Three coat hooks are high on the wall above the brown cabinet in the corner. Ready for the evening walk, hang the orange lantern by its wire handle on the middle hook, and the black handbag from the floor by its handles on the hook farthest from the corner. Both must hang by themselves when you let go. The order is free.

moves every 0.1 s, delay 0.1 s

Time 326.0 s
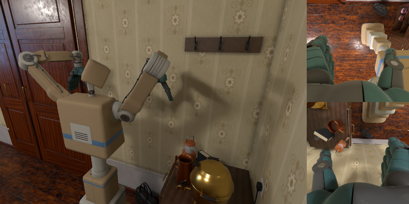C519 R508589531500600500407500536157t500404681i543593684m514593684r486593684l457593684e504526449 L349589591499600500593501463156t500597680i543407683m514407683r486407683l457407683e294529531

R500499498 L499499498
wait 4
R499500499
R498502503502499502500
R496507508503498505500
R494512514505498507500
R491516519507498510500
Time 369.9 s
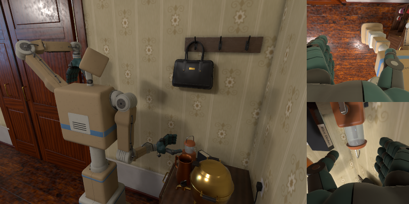C519 R552706556598500520480483596114t500429681i543569684m514569684r486569684l457569684e456670474 L349573591499600500593501463156t500597680i543407683m514407683r486407683l457407683e294511530

R531501503501496500500t500511500i500495500m500495500r500495500l500495500
R529500504500495501500t500502500i500498500m500498500r500498500l500498500
R527499504499495501500t500506500i500497500m500497500r500497500l500497500
R526499504500496501500t500499500
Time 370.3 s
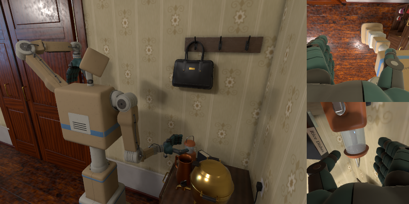C519 R565707558596499527473482595105t500434681i543565683m514565683r486565683l457565683e468670474 L349573591499600500593501463156t500597680i543407683m514407683r486407683l457407683e294512530

R524499504500496500500
R521499504500496500500
R515499502
R510499500500499501500
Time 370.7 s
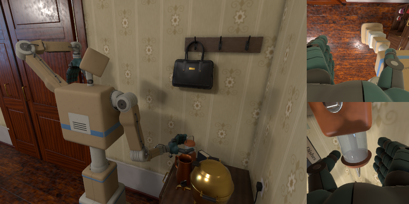C519 R575707560595499532468483593105t500434681i543564683m514564683r486564683l457564683e478668474 L349573591499600500593501463156t500597680i543407683m514407683r486407683l457407683e294512530

hold
R501498500500499500500
hold
hold
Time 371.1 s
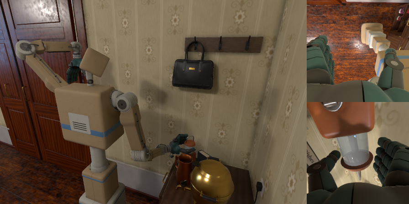C519 R577707561594500533467482593105t500434681i543564683m514564683r486564683l457564683e480668474 L349573591499600500593501463156t500597680i543407683m514407683r486407683l457407683e294512530

hold
hold
R499498499
R498498499
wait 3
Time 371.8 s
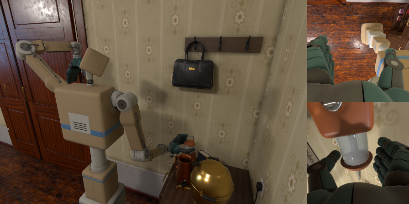C519 R577707561594500533467482593105t500434681i543564683m514564683r486564683l457564683e480668474 L349573591499600500593501463156t500597680i543407683m514407683r486407683l457407683e294512530

Rt500504500i500495500m500495500r500495500l500495500
hold
Ri500495500m500495500r500495500l500495500
Rt500504500i500495500m500495500r500495500l500495500
Rt500504500i500495500m500495500r500495500l500495500
Rt500504500i500495500m500495500r500495500l500495500
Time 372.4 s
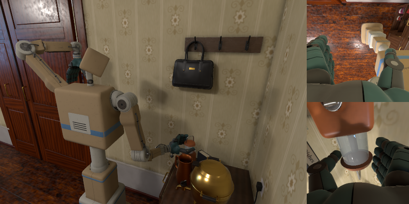C519 R577707561594500534467482593095t500438681i543558683m514558683r486558683l457558683e480668474 L349573591499600500593501463156t500597680i543407683m514407683r486407683l457407683e294512530

Rt500504500i500495500m500495500r500495500l500495500
Rt500504500i500495500m500495500r500495500l500495500
Rt500504500i500495500m500495500r500495500l500495500
Rt500505500i500495500m500495500r500495500l500495500
Rt500499500i500495500m500495500r500495500l500495500
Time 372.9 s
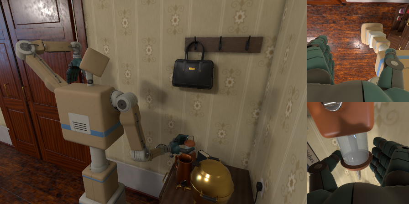C519 R577707561594500533467482593084t500442681i543551683m514551683r486551683l457551683e480668474 L349573591499600500593501463156t500597680i543407683m514407683r486407683l457407683e294512530

Rt500499500i500495500m500495500r500495500l500495500
Ri500495500m500495500r500495500l500495500
Ri500495500m500495500r500501500l500495500
Ri500495500m500495500l500495500
Ri500495500m500495500l500495500
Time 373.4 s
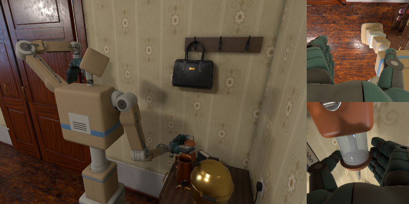C519 R577707561594500534467482593080t500441681i543546684m514546684r486546684l457546684e480668474 L349573591499600500593501463156t500597680i543407683m514407683r486407683l457407683e294512530

hold
Ri500495500m500495500l500495500
Rt500500499i500495500m500495500l500495500
Ri500495500m500495500l500495500
Ri500495500m500495500l500495500
Ri500495500m500495500l500495500
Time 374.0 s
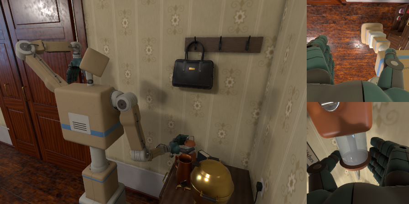C519 R577707561594500534467482593079t500439680i543544684m514544684r486544684l457544684e480668474 L349573591499600500593501463156t500597680i543407683m514407683r486407683l457407683e294512530

Rt500501501i500495500m500495500l500495500
Ri500499500m500499500l500499500
Rt500512500i500495499m500496499r500496499l500496499
Rt500524498i500491498m500491498r500491498l500491498
Rt500532496i500487498m500487498r500487498l500487498
Rt500530496r500487498
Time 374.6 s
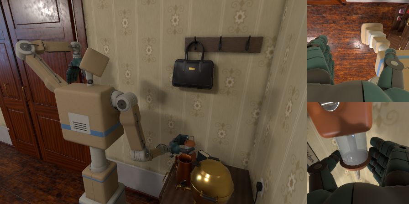C519 R577707561594500534467483593076t500442680i543543683m514543683r486543683l457543683e480668474 L349573591499600500593501463156t500597680i543407683m514407683r486407683l457407683e294512530

R500498499t500530496i500486498m500487498r500486498l500487498
R500496498
R500492498
R500486499
R499476500
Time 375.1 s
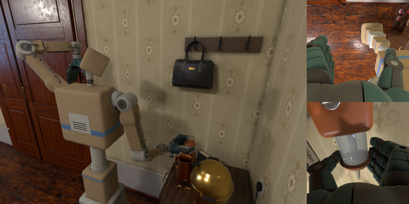C519 R577707560594501533467483593075t500442680i543543684m514543684r486543684l457543684e479668473 L350573591499600500593501463156t500597680i543407683m514407683r486407683l457407683e294512530

R497469499
R494463498
R492458497
R492456498
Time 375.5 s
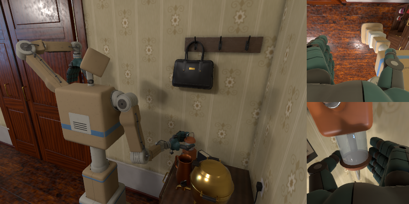C519 R576696560594500533467482593075t500442680i543543684m514543684r486543684l457543684e478668467 L350573591499600500593501463156t500597680i543407683m514407683r486407683l457407683e294512530

R492459498
R494466498
R496476498
R497485499
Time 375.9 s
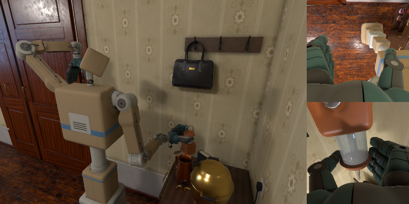C519 R573680559594501534467482593075t500442680i543543684m514543684r486543684l457543684e476667462 L350573591499600500593501463156t500597680i543407683m514407683r486407683l457407683e294512530

hold
R499496499
hold
hold
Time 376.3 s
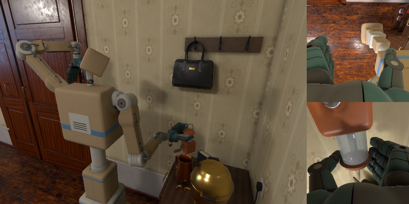C519 R572677559594500534467482593075t500442680i543543684m514543684r486543684l457543684e476667461 L350573591499600500593501463156t500597680i543407683m514407683r486407683l457407683e294512530

R499493498500501500500
R498489498500503500500
R497482498500504499500
R497475497500505498500
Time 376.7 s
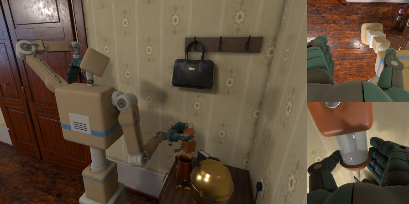C519 R572676559595500532469482593075t500442680i543543684m514543684r486543684l457543684e476667462 L350573591499600500593501463156t500597680i543407683m514407683r486407683l457407683e294512530

R497468495499508498500
R497461495499509498500
R496454494500510498500
R497449492500512497500
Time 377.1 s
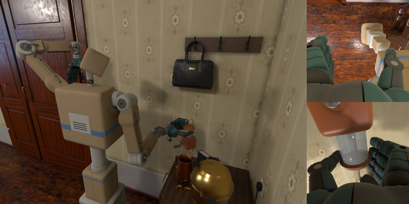C519 R571664557598498522478484596075t500442680i543543684m514543684r486543684l457543684e475668465 L350573591499600500593501463156t500597680i543407683m514407683r486407683l457407683e294512530

R497445491499512497500
R498444490499512497500
R499443489499511497500
R500443489498511497500
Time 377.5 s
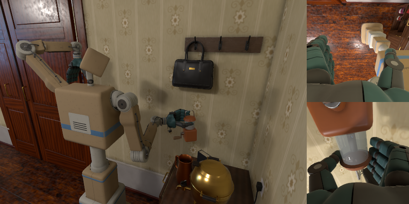C519 R570641553600495504495485599075t500442680i543543684m514543684r486543684l457543684e479668474 L350573591499600500593501463156t500597680i543407683m514407683r486407683l457407683e294512530

R501443488498510497500
R502444488499509497500
R503445487498509497500
R503444486498509497500
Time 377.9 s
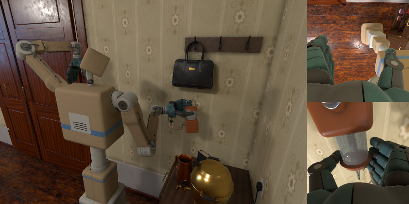C519 R571618548599492490509487599075t500442680i543543684m514543684r486543684l457543684e491665484 L350573591499600500593501463156t500597680i543407683m514407683r486407683l457407683e294512530

R504444486498507496500
R505444487497506496500
R506444486496506495500
R507445486496506495500
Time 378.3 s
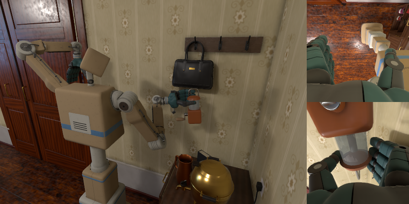C519 R573595542597487479519491598075t500442680i543543684m514543684r486543684l457543684e509655491 L350573591499600500593501463156t500597680i543407683m514407683r486407683l457407683e293512530

R508445487495506495500
R509445489494505496500
R510445490494504496500
R511445491494504496500
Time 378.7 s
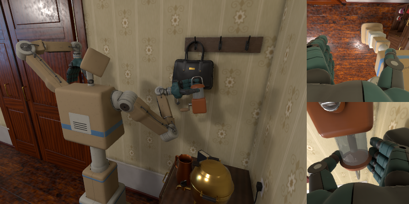C519 R577572536594480473527496596075t500442680i543543684m514543684r486543684l457543684e528639493 L350573591499600500593501463156t500597680i543407683m514407683r486407683l457407683e293512530

R512444493493503497500
R513444495493502499500
R514445496493501500500
R515447498493500502500
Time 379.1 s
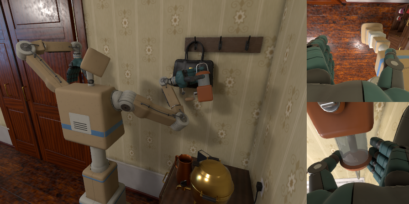C519 R584549533592475470532504595075t500442680i543543684m514543684r486543684l457543684e542617491 L350573591499600500593501463156t500597680i543407683m514407683r486407683l457407683e293513531

R515448501494497505500
R516449503494495507500
R516452504494493509500
R515455505494492510500
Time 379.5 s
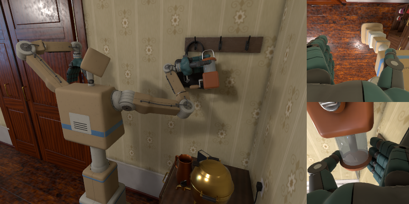C519 R592528534594480474529514595075t500442680i543543684m514543684r486543684l457543684e549595492 L350573591499600500593501463156t500597680i543407683m514407683r486407683l457407683e293513531

R514459505494491511500
R513463506495489513500
R511468506495488513500
R509472505495488513500
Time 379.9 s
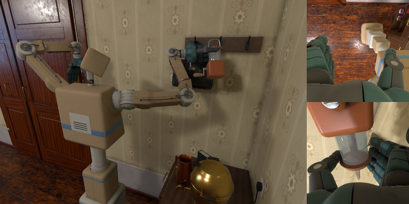C519 R599511536599496487514524596075t500442680i543543684m514543684r486543684l457543684e550578495 L350573591499600500593501463156t500597680i543407683m514407683r486407683l457407683e293513531

R508476504495488513500
R506478504495488512500
R504482503495489511500
R502486502496491509500
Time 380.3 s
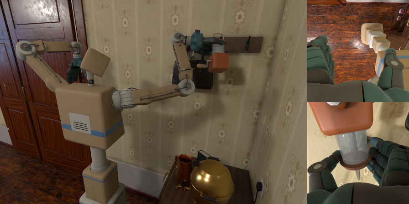C519 R604502538599516504492530595075t500442680i543543684m514543684r486543684l457543684e548564500 L350573591499600500593501463156t500597680i543407683m514407683r486407683l457407683e293513531

R501489501497493507500
R500491501497495506500
R499492500497496504500
R498494499498498502500
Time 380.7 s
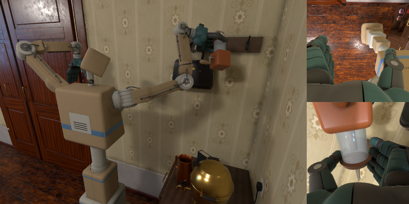C519 R606498538595529514477531592075t500443680i543543684m514543684r486543684l457543684e546557503 L350573591499600500593501463156t500597680i543407683m514407683r486407683l457407683e293513531

hold
R497496499498500500500
hold
hold
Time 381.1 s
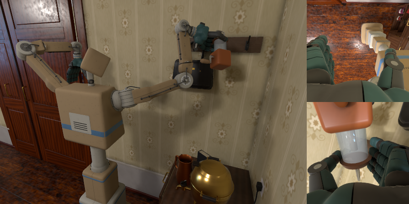C519 R606497539594531516475531592075t500443680i543543684m514543684r486543684l457543684e545555504 L350573591499600500593501463156t500597680i543407683m514407683r486407683l457407683e293513531

R498497500
R500498503498500500500
R502499508497500501500
R503499512496500501500
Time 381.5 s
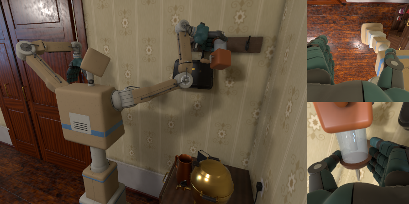C519 R607498540594531515475531592075t500443680i543543684m514543684r486543684l457543684e545555505 L350572591499600500593501463156t500597680i543407683m514407683r486407683l457407683e293513531

R503500514496500501500
R503500513
R503499511497500500500
R502498508
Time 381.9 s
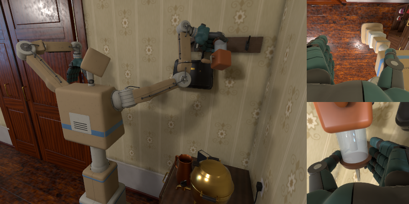C519 R610499546593533515474533591075t500443680i543543684m514543684r486543684l457543684e543555511 L350573591499600500593501463156t500597680i543407683m514407683r486407683l457407683e293513531

R501499507
R500499507
R500501506
R499502505
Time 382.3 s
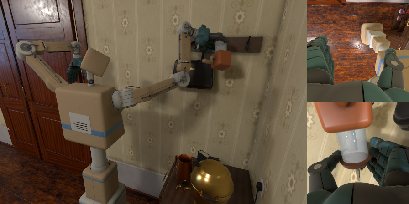C519 R612500550593533514474534590075t500443680i543543684m514543684r486543684l457543684e542556514 L350572591499600500593501463156t500597680i543407683m514407683r486407683l457407683e293513531

R499504503
R498504502497499500500
R498504500
R498504499
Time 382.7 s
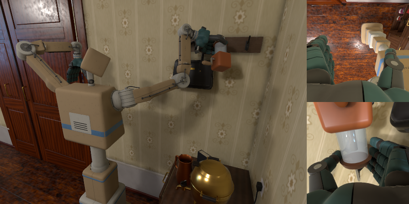C519 R613503553593533514474535590075t500443680i543543684m514543684r486543684l457543684e543558514 L350573591499600500593501463156t500597680i543407683m514407683r486407683l457407683e293513531

R498504500498500501500
R497504501
R497504501
R497504500
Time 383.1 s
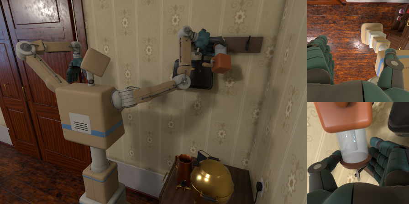C519 R613506553593533514473535590075t500443680i543543684m514543684r486543684l457543684e544560513 L350572591499600500593501463156t500597680i543407683m514407683r486407683l457407683e293513531

R498503499
R498503498
R498502496
R499501495
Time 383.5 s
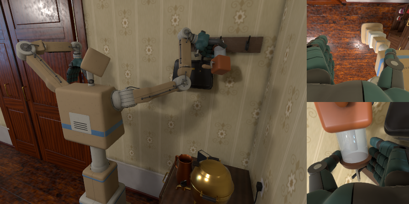C519 R613509555593533515473535590075t500443680i543543684m514543684r486543684l457543684e544562512 L350573591499600500593501463156t500597680i543407683m514407683r486407683l457407683e293513530

hold
hold
hold
R499502495500501501500t500515499i500493499m500493499r500493499l500493499
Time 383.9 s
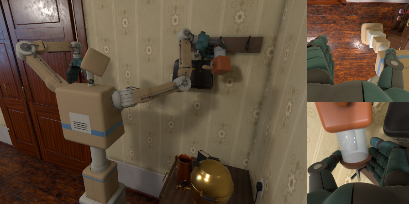C519 R613509555593533515473536589075t500443680i543543684m514543684r486543684l457543684e545563511 L350573591499600500593501463156t500597680i543407683m514407683r486407683l457407683e293513530

R499504496t500499500i500499500m500499500r500499500l500499500
R500505495i500501500m500501500r500501500l500501500
R500505494499502501500t500498500i500501500m500501500r500501500l500501500
R499503493t500498500i500501500m500501500r500501500l500501500
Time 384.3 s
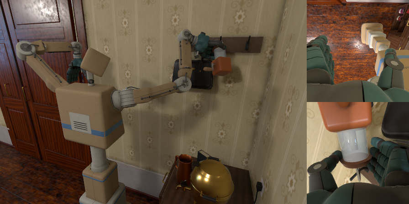C519 R614511556593532515473535590079t500442680i543546684m514546684r486546684l457546684e545564510 L350573591499600500593501463156t500597680i543407683m514407683r486407683l457407683e293513530

Rt500497500i500502500m500501500r500502500l500501500
Rt500492500i500511500m500511500r500513500l500511500 L498499498
Rt500487500i500517500m500517500r500521499l500517500
Rt500483500i500520499m500520499r500527498l500520499
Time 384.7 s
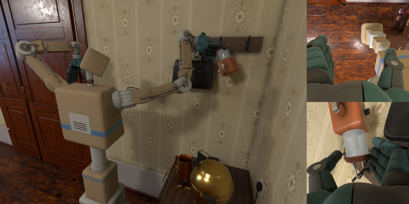C519 R614512554593533514474535590089t500438680i543552684m514552684r486552684l457552684e545564510 L350572591499600500593501463156t500597680i543407683m514407683r486407683l457407683e293513530

Rt500484500i500517499m500517499r500520499l500517499
Rt500490500r500511500
Rt500496500i500506500r500505500
Rt500501500i500502500m500501500r500501500l500501500
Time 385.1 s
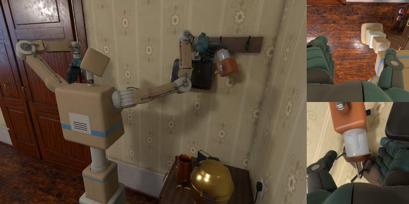C519 R614512555593533514474535590123t500423680i543572683m514572683r486572683l457572683e545564511 L350573591499600500593501463156t500597680i543407683m514407683r486407683l457407683e293512530

Ri500501500
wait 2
R496498498
R494497498
R490497497
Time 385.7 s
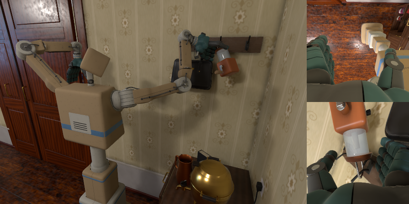C519 R613512554593533514474535590122t500424680i543572683m514572683r486572683l457572683e545564511 L350573591499600500593501463156t500597680i543407683m514407683r486407683l457407683e293512530

R487496496
R485496496
R484495497
R484495496500499499500
